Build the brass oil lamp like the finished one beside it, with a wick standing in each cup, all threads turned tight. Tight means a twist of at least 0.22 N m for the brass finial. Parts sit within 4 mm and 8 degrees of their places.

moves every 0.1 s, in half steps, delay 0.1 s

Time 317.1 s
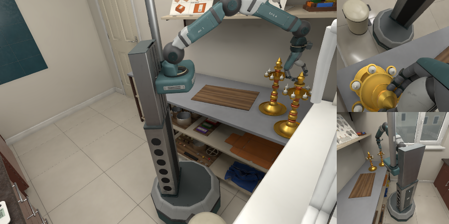C533 R647626495556580478426560529033t515523624i521572625m504571625e560530507

R501500502500516500500t501512497i500492498m501496499
R501500504500540500500t501511498
R503500508500570500500i499492498m500495499
R507498510500596500500
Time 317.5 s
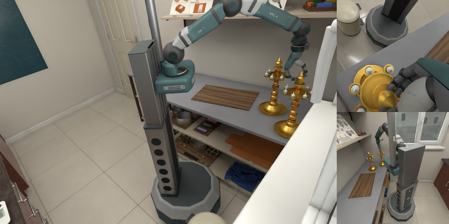C533 R647626495548580463437560549030t514525624i521570625m504570625e562532508

R510498510500612500500t502511498
R513500508500616500500i500492499
R514500505499618498500
R514500502499618498500
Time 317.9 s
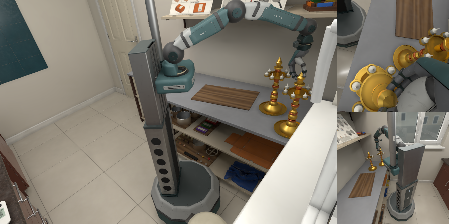C533 R648626495504580440494560580030t515525624i521570625m504569625e567541509

R513500498499618498500
R514500495500618500500
R511500492500618500500
R510500490499618498500
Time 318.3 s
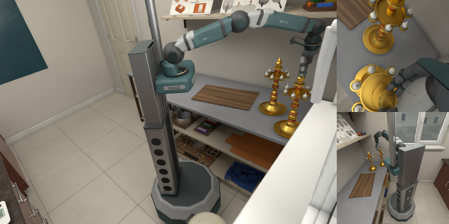C533 R649626495456580459557561555030t515524624i522570625m504569625e571552506

R506500488499618498500
R505498486500618500500
R502500486500616500500
R499500486499618498500
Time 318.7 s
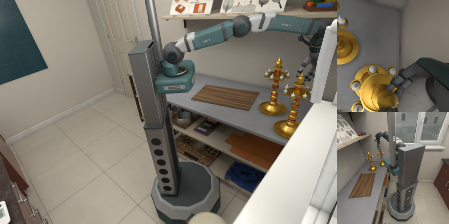C533 R649626494441580513578560483030t514524624i522570625m504569625e570553502

R497498485499618498500
R493498488500618500500
R490500490500616500500
R488500491500616500500
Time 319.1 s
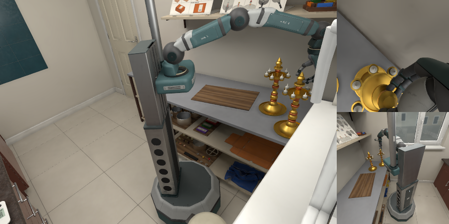C533 R649626494467580550544560433030t514524624i522569625m504569625e566543499

R488498494500618500500t503512497
R488500497500618500500
R486500501500616500500
R488498504500618500500
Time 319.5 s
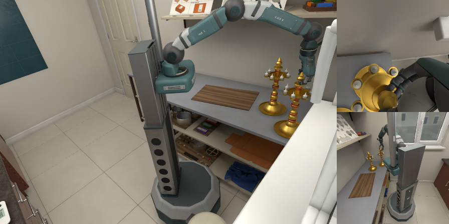C533 R648626493517580558478560423030t515524624i522570625m504569625e561533500

R488500507501618502500
R490500510501618502500
R493498510501606502500
R496500508500584500500
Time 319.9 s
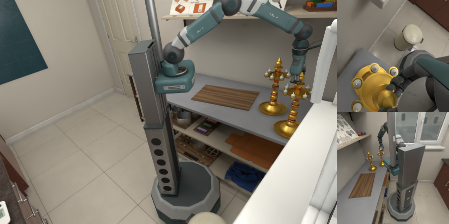C533 R648626494555580526428560466030t515525624i522570625m504569625e559528504

R498500504500556500500t502506499i499496499m500498500
R498498501500526500500t500499500i500499500m500499500
Rt500498500i500502500m500502500
Rt500496500i500504500m500504500
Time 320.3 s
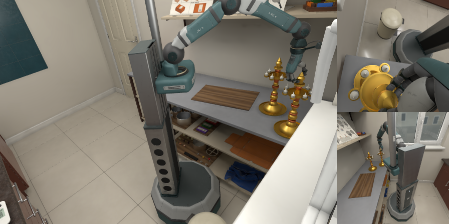C533 R647626494559580511422560485033t515523624i522571626m504570625e559528505

Rt500494500i500506500m500507500
R500500500i500505500
hold
hold
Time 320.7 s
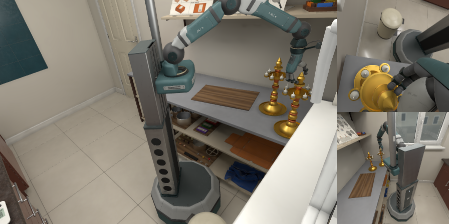C533 R647626494559580511422560485045t514517624i522577625m503577625e559528505

R500500497500486500500
R502500496500460500500t501500500m501500500
R504500492500430500500
R507500490500404500500
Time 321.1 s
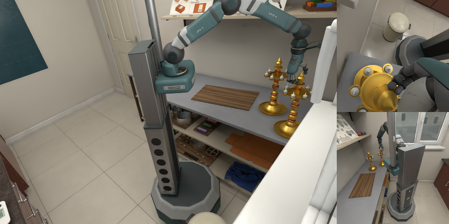C533 R648626494554580527429560464045t515517624i522577625m504577625e559528504

R510500490500388500500
R511500492500382500500
R512500496500382500500
R513500498500382500500
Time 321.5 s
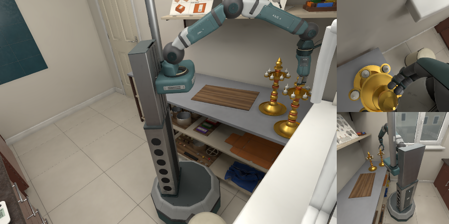C533 R649626493515580558480560423045t515517624i522577625m504577625e562534500

R513500501500382500500
R514500505500384500500
R513500508500382500500
R510500510500382500500
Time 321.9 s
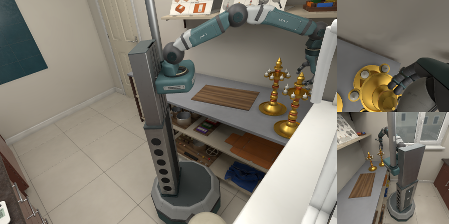C533 R650626494464580549546561435045t515517624i522577625m504577625e567544499

R507500512499382498500
R505500514500384497500
R501500514500384500500
R499500513500382500500
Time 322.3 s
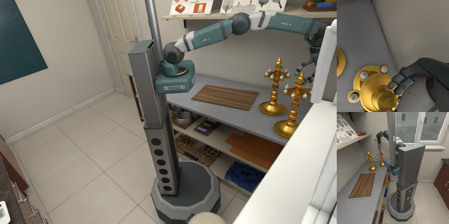C533 R650626495440580505580560494045t515517624i522577625m504577625e570553502

R497500512500382500500
R492500513500382500500
R490500510500382500500
R489500508500382500500
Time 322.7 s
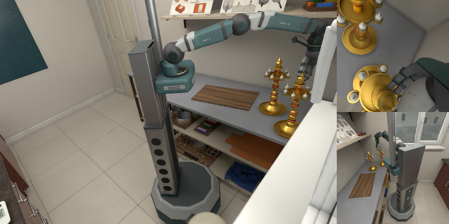C533 R649626496459580457556560558045t515517624i522577625m504577625e570551506

R486498505500384500500
R485498503500384500500
R486498501500382500500
R488500497500382500500
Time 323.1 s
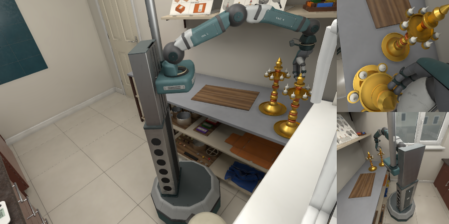C533 R648626496507580440492560579045t515517624i522577625m504577625e566540509

R487500492500382503500
R487500489500384503500
R492500489500396500500t500505500i500495500m500495500
R496498491500416500500
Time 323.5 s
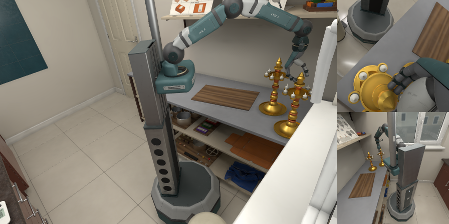C533 R647626495549580465435560547043t515518624i522576625m504576625e561531508

R499498496500444500500i500495500m500495500
R499500498500474500500t500504500i500495500m500495500
Ri500495500m500495500
Rt500503500i499500500m500495500
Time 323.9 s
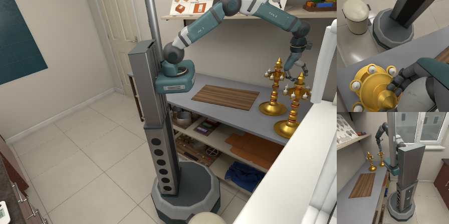C533 R647626495556580478426560529033t515522624i521571626m504570626e560530507

Ri499497499m500499499
Rt500507499i499494499m500498499
Rt501512497i500490498m500496498
R501500502500514500500
R504500505500540500500t501512497i500489497m500494498
R505498506500570500500
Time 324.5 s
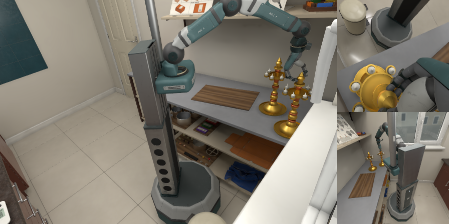C533 R647626495553580471430560539030t515524624i521570625m504570625e561531508

R507498510500596500500i499490498
R512498509500612500500
R513498508500618500500
R514500505499618498500
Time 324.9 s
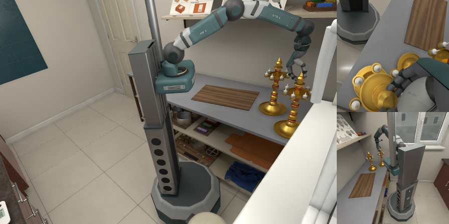C533 R648626495516580442477560577030t515524624i521570626m504570625e565539509

R516500501499618498500
R515498497499618498500
R514498495499618498500
R511498492499618498500
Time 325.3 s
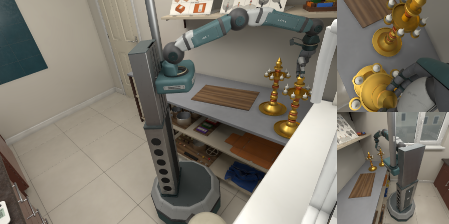C533 R649626496466580450544560566030t515524624i521569626m504569625e570550507

R510498490499616498500
R508498487500616500500
R505500486500618500500
R502498486500618500500
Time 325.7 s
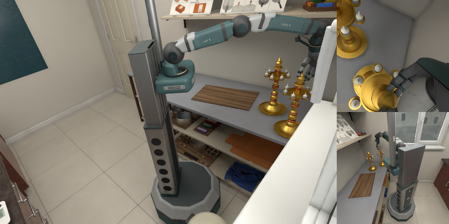C533 R650626495440580494579560509030t515524624i521569626m504569625e571554503

R498498487500618500500
R495498486500618500500
R493498488500618500500
R490498490500616500500
